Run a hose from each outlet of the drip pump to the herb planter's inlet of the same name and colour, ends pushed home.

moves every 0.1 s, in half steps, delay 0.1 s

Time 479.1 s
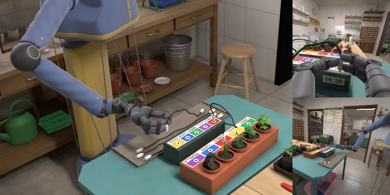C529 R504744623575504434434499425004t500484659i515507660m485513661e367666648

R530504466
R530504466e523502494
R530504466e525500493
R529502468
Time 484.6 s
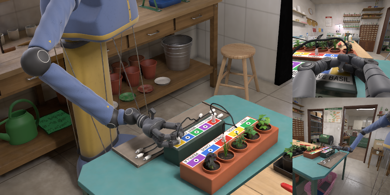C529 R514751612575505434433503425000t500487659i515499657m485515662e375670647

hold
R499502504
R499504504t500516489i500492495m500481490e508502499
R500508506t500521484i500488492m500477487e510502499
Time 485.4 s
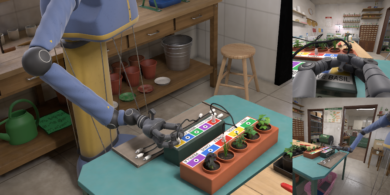C529 R514752611574505433433503426000t500489659i515498657m485514662e376670647

R498524511t500522483
hold
hold
hold
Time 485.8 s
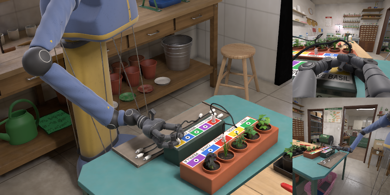C529 R514752611574505433433502426000t500489660i515498658m485514662e376671647

R498510507t500521483i500488491m500476486
R501498502t500518486i500491493m500479488
R501492502t500515489i500493495m500481490
R499486504t500511492i500496497m500485492
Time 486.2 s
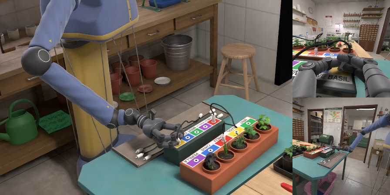C529 R514752611574506434433502425000t500489660i515498658m485514662e375670647

Rt500508494i500499499m500488494
Rt500506496i500501500m500489496
Rt500505496m500490496
Rt500504497i500501501m500491497
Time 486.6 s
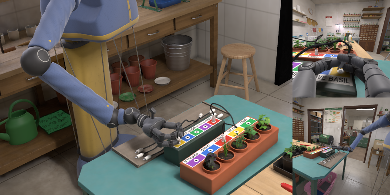C529 R514751611575505434433503425000t500488660i515499658m485514662e375669647

Ri500501501m500492497
hold
R501498502t500511493i500497498m500488494
R501500502t500519487i500491494m500482489
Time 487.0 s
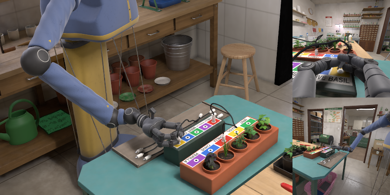C529 R514751611575505434434503425000t500487660i515499658m485513663e375669647

R499504503t500524481i500486490m500477485
R498506505m500476485
R498508505t500523482
R498512505
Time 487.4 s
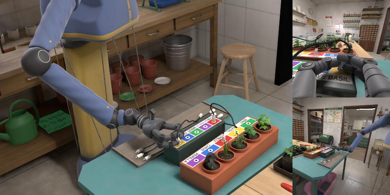C529 R514752611575505434434503425000t500488660i515497658m485514663e375670647

hold
R498512507
hold
hold
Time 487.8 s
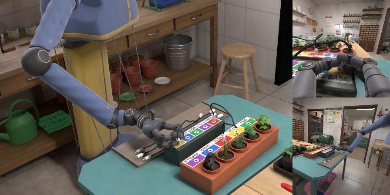C529 R514752611575505434433502425000t500488660i515497658m485513662e376671647

R499504504t500521485i500489492m500478487
R501498502t500510494i500495497m500489495
R501496502t500499500i500501500m500499500
R499494504m500501500
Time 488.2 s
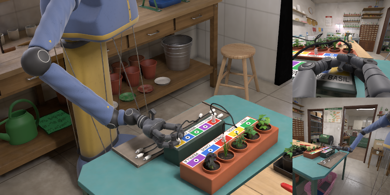C529 R514752611575506434433502425000t500487660i515498658m485514663e375670647

R494494508t500498500i500502500m500502500
R486492515t500500499i500501500m500500499e497494499
R471488527t500498499i500503500m500502499e487490500
R461484535t500490500i500516501m500510498e477490502
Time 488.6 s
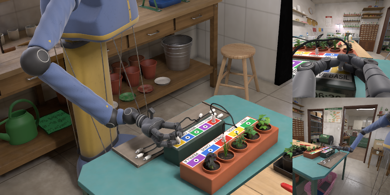C529 R511751614575506434433503425000t500486660i515499658m485515662e373669647

R471488527t500491500i500516501m500510498
Rt500494499i500518502m500505498
Rm500500499
Ri500507501
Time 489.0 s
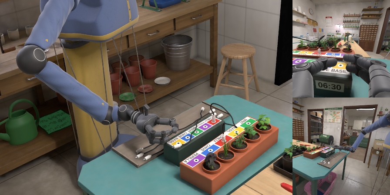C529 R508749617575505434434503425020t500478659i515518660m485523660e371668647

Rm500498500
hold
Ri500501500
R499484503500494511500
R497466503497482529500
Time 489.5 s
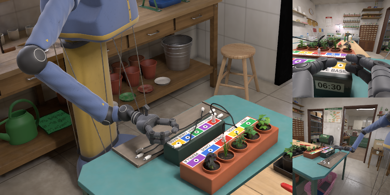C529 R508750617575506434434503425021t500477659i515521660m485521660e370666647

R493450505496474542500
R491450505497470546500
R493454505499470545500
R497464499499470545500
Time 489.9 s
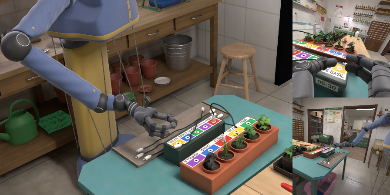C529 R507741618581527447450483415021t500477659i515521660m485521660e353644648

R502474493498470547500
R504482486498468549500
R505486483498468549500
R507490483497468552500
